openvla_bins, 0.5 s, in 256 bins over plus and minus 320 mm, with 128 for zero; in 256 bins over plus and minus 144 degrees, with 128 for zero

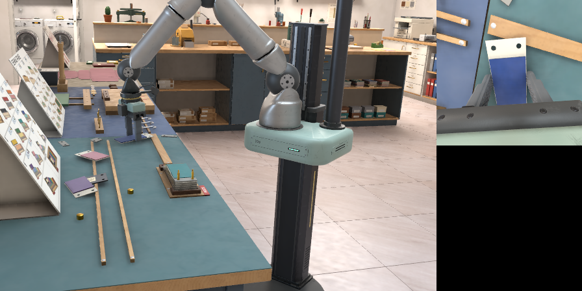R -289 -35 1714, 2 95 32, 59 25 -77, 55. Camera 471, 4 -96 -28

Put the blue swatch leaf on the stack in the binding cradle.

144 126 91 128 147 135 116
